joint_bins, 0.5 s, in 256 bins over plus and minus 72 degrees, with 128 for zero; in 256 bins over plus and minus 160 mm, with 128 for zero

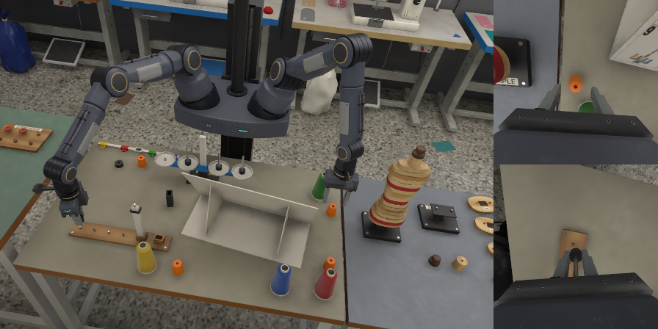R joints 22 71 2 39 -23 64 -119, 632 -416 62, 0 0 -100, -96 -28 0, 23. L joints 23 39 -20 107 4 17 -42, 396 432 69, 13 0 -99, 0 -100 0, 60. Torso joints 569. Base. Camera 1326 176 1099, -71 -6 -70, -14 99 6

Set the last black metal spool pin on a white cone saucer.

126 99 130 189 118 101 117 0 128 128 128 128 128 128 128 138 128 128 128 128
